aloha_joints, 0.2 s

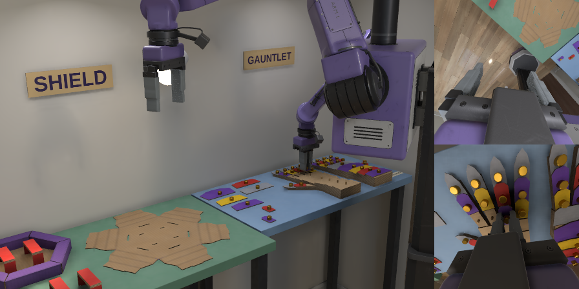R joints 121 72 8 94 -69 -45 54, 378 -509 44, -1 0 -100, -52 -86 0, 14. L joints 162 -15 -35 102 49 -86 -14, 445 382 467, 0 0 -100, 0 -100 0, 94. Torso joints 833. Base. Camera -135 1314 687, 42 -86 -28, -90 -44 -2
[2.819, -0.270, -0.618, 1.779, 0.859, -1.505, -0.244, 1.00, 2.113, 1.253, 0.148, 1.648, -1.204, -0.784, 0.940, 0.15, 0.833, 0.000, 0.000, 0.000]

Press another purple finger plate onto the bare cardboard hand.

[2.820, -0.270, -0.618, 1.781, 0.859, -1.505, -0.245, 1.00, 2.023, 1.221, 0.190, 1.618, -1.195, -0.725, 0.920, 0.11, 0.833, 0.000, 0.000, 0.000]
